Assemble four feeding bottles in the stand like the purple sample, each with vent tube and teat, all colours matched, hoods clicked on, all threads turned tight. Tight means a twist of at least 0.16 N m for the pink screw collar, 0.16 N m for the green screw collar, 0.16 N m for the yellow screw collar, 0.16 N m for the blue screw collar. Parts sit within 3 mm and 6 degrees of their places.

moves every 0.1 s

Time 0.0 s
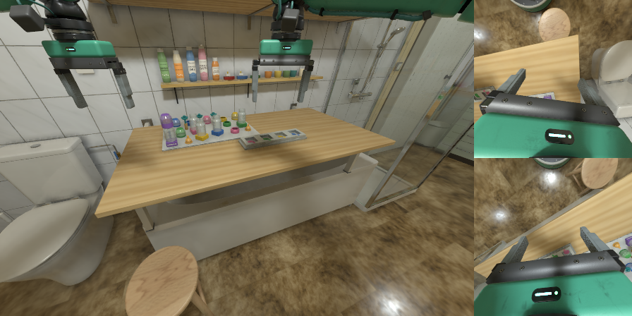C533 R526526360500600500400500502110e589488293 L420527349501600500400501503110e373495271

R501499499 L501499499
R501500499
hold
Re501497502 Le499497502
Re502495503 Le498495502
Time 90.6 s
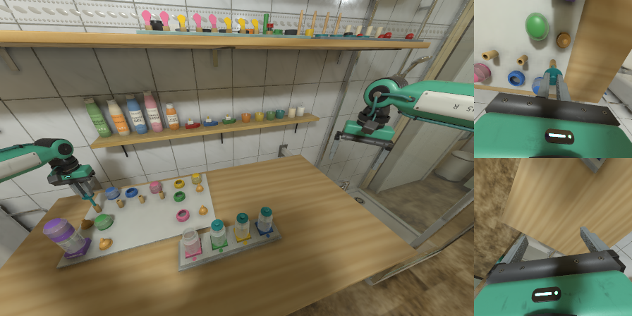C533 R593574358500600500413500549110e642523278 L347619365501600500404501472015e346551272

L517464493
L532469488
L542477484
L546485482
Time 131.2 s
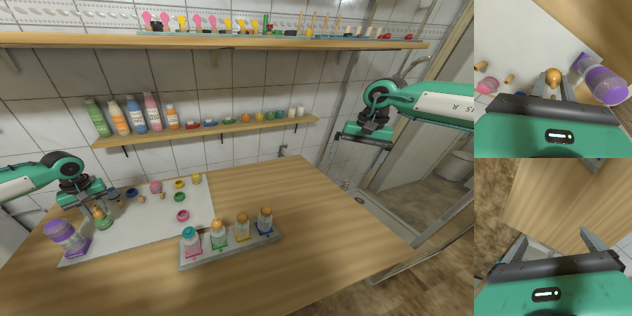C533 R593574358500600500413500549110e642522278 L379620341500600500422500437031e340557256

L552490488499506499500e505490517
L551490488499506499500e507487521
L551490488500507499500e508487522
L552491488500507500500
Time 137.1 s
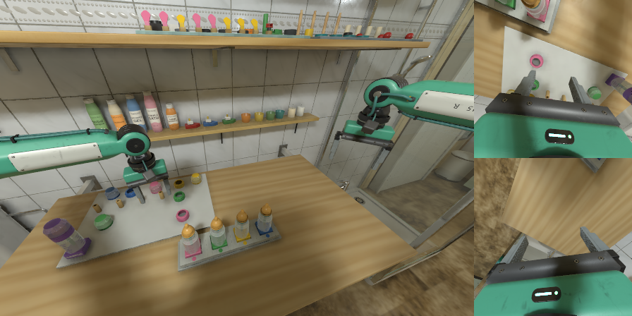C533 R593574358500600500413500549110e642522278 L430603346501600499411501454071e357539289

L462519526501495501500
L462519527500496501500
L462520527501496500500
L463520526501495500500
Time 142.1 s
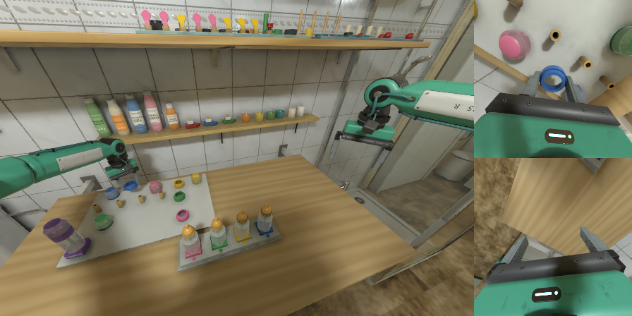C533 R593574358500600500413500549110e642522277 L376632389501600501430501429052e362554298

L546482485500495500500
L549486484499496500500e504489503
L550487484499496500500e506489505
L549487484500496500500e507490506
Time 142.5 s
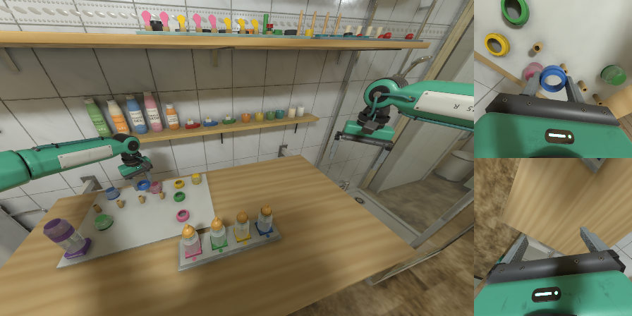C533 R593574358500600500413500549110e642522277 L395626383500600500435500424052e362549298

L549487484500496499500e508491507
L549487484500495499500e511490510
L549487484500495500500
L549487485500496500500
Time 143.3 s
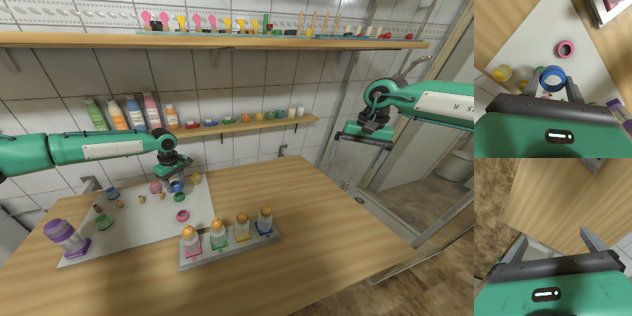C533 R593574358500600500413500549110e642522277 L441614369500600500446500416052e373540307

L549487484500495499500
L549487484500496499500
L549487484500496500500
L548487484500496500500e532488517
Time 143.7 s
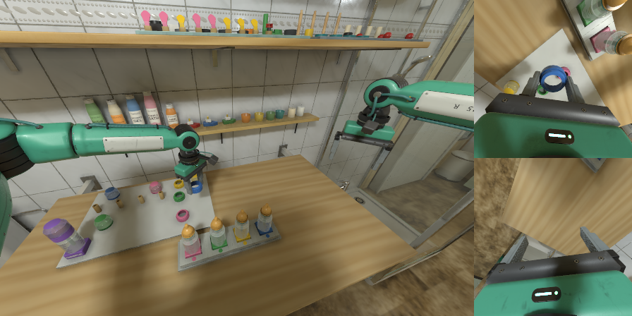C533 R593574358500600500413500549110e642522277 L463609362500600499453499412052e384536314

L548487484500496500500e534488516
L549487483500495499500e536489515
L549487483500495499500e537490514
L548487484500496500500e538489512
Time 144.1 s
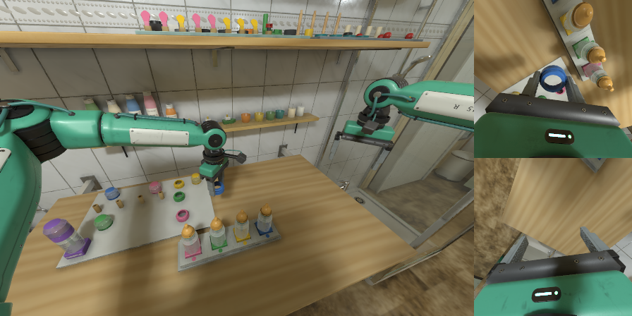C533 R593574358500600500413500549110e641522277 L485603355500600499459499409052e400530320

L547487484501496500500
L548487484501496499500
L547487484500496499500
L547489484500495499500e543493506
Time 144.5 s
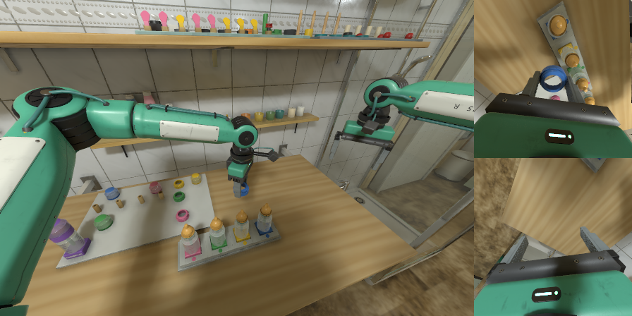C533 R593574358500600500413500549110e641522277 L506598348500600499465499406052e417526325

L546496484500495500500e544495505
L543505485500496500500e542502505
L530520489500496499500e530511506
L516532494501497499500e519517507
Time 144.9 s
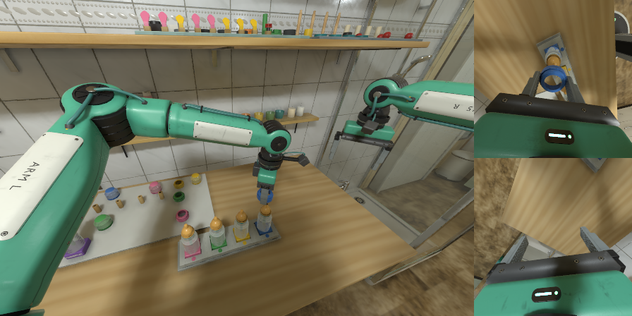C533 R593574358500600500413500549110e641522278 L524601342500600499472499404052e434525327

L505531497500498499500e510516506
L499525498
L499516498
L499509499501500500500
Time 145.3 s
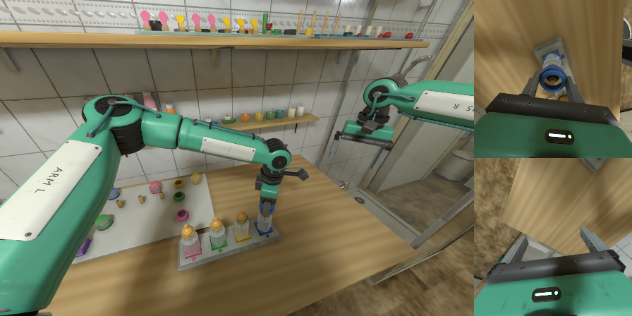C534 R593574358500600500413500549110e641522277 L526613341500600499474499404052e437531329

hold
L499500499
hold
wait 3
L498500499
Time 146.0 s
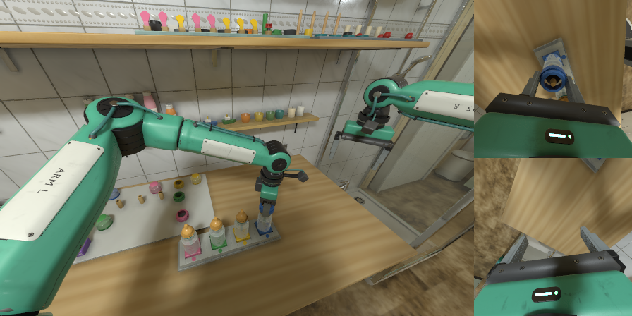C533 R593574358500600500413500549110e641522277 L526614342500600499474499404052e437531329

hold
hold
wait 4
L499501499
L499504499
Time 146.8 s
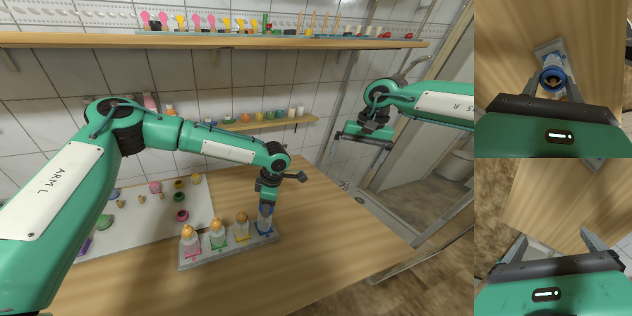C533 R593574358500600500413500549110e641522277 L526615342500600499474499404052e437532329

L499505499
L499504499
L499504499
L499504499
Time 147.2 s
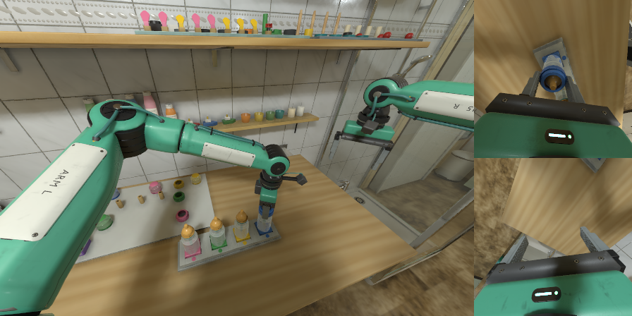C533 R593574358500600500413500549110e641522277 L526617342500600499474499404052e437533329

L499504499
L499503499
L499502499
hold
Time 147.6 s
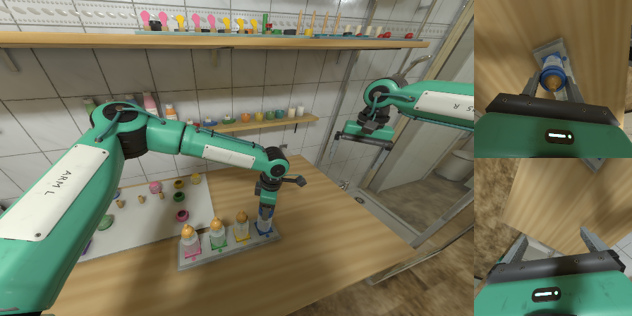C533 R593574358500600500413500549110e641522277 L526619342500600499474499404052e438534330

hold
hold
L498500499
L499501499500503500500
L499501499500522500500
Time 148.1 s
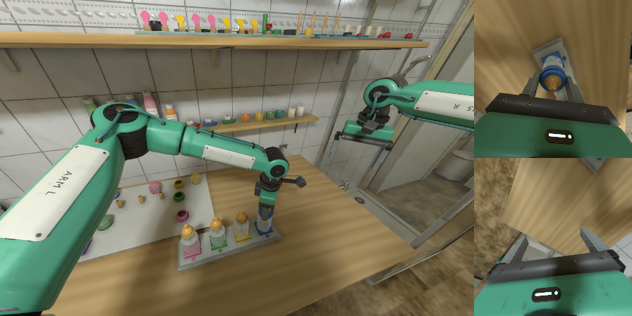C533 R593574358500600500413500549110e641522277 L526619342500600499467499406052e438534330

L499501499500541500500e499511503
L499501499500550500500
L500501499500551500500e499512503
L500501499500552500500
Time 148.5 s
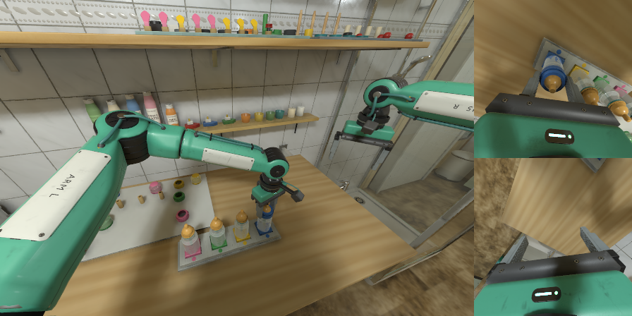C533 R593574358500600500413500549110e641522277 L526619342500600499412500453052e437539331

L499501499500552500500
L499501498500552500500e499510502
L499501498500552500500
L499501498500552500500
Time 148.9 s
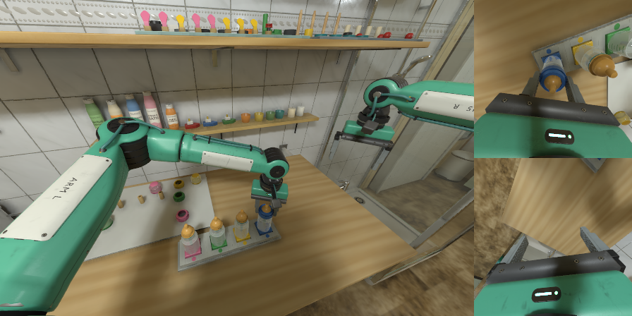C533 R593574358500600500413500549110e641522277 L526619342500600500405500531052e435543332

L499501499499551500500e500510502
L499501499499551500500
L499501498500552500500
L499501498500552500500e501507501
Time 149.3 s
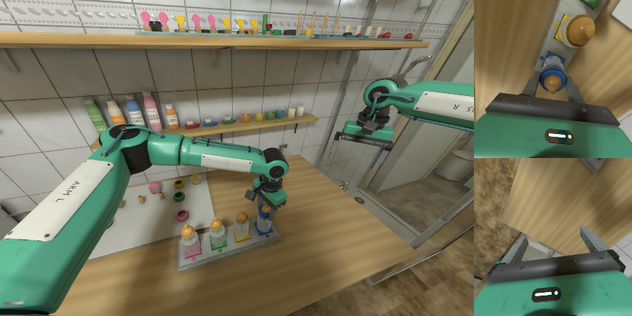C533 R593574358500600500413500549110e641522277 L526620342501600499455501589052e434547332

L499501498500551500500
L499501498500552500500
L499501498500552500500e501508501
L499501498500551500500
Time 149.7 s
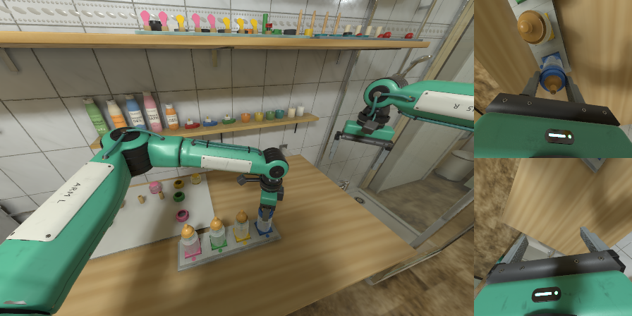C533 R593574358500600500413500549110e641522277 L526619342501600499532500595052e434549333

L499501498500552500500
L498501498500552500500e501507501
L498501499500552500500
L498501499500552500500e502506501
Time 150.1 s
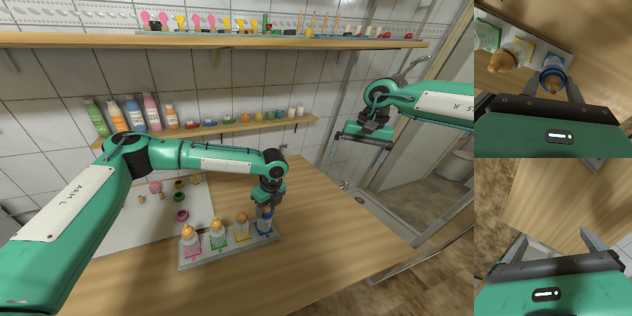C533 R593574358500600500413500549110e641522277 L526620342501600500590500544052e433552333

L498501499500552501500
L498501499500551500500
L498501499500551500500e500504500
L498501499500552501500
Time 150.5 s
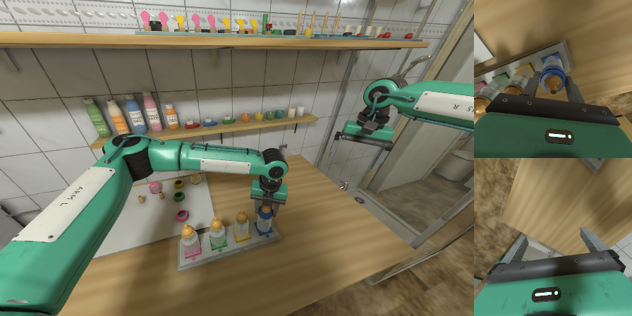C533 R593574358500600500413500549110e641522277 L526619342501600500594499466052e433553333

L499501499500551501500
L499501499500551500500e502506501
Re499501503 L498501499500548500514
L498501499500529500500
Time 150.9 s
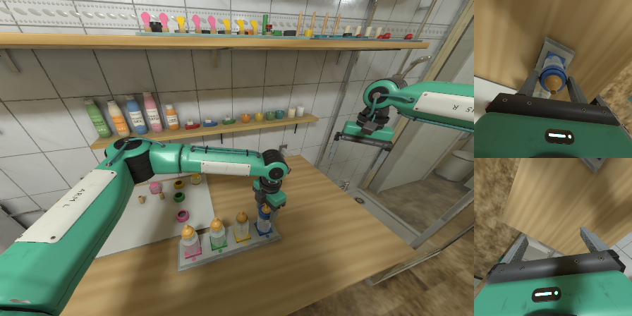C533 R593574358500600500413500549110e641522278 L526620342500600500548499412066e433555333

L499500499500510500500
hold
L499499499500496500500
L499499499500478500500e503497500
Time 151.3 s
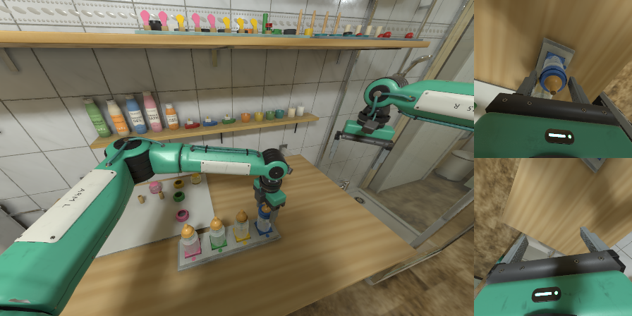C533 R593574358500600500413500549110e641522277 L526620342500600499551499414066e433556333

L499499499500458500500
L499499499500450500500e502498500
L499499499500449500500
L499499499501449500500e503497500
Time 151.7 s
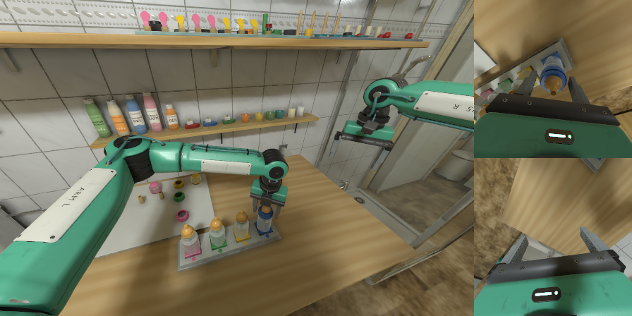C533 R593574358500600500413500549110e641523277 L526620342500600499596499472066e433554333

L499499499501449500500
L499499499500449500500e503496500
L499499499500450500500
L499499499501450500500e501494499
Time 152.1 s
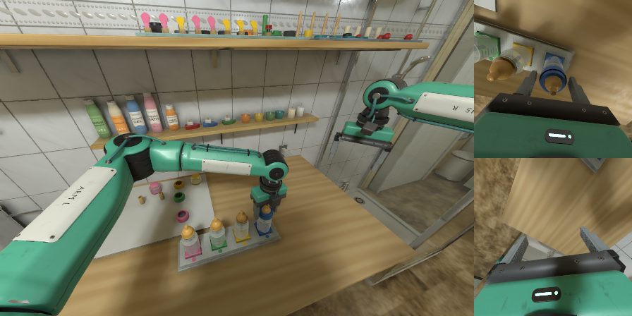C533 R593575358500600500413500549110e641523278 L526621342500600499588500548066e434553333

L499499499501450500500
L499498499500449500500
L499498499500449499500e502497500
L499500499500449499500
